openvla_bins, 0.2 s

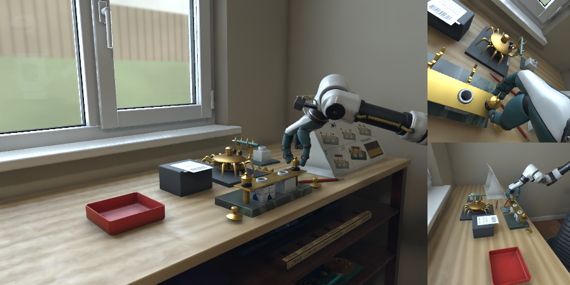R 236 51 964, 1 98 17, -53 -14 84, 29, tips 15 25 124, 24 69 125, 6 69 125, -10 40 66, -21 39 60. Base. Camera 317, -2 -98 -18

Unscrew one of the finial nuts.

128 128 128 129 208 142 59 128 128 128 128 127 128 128 127 128 128 128 128 128 128 128 128 128 128
